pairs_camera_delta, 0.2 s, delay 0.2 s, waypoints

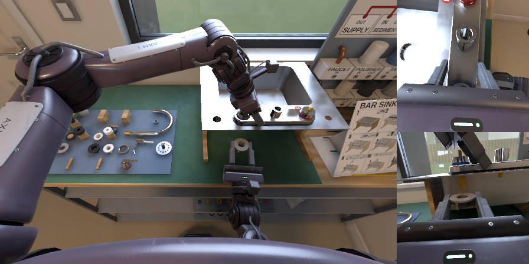R 139 45 554, 7 -89 44, 100 6 -5, 45. L 192 -55 547, 57 49 66, 1 80 -60, 57. Base. Head 0 53. Camera 645, 0 -60 -80

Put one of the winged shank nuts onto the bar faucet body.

R: position x=+0 y=-14 z=+14 rotation rx=+0.1 ry=-0.4 rz=-0.1 grip=-10 | L: position x=+0 y=+0 z=+1 rotation rx=+0.1 ry=+0.1 rz=+0.0 grip=-10 | base forward=+0 left=-1 turn_left=+0.0 | head pan=+0.2 tilt=-0.6
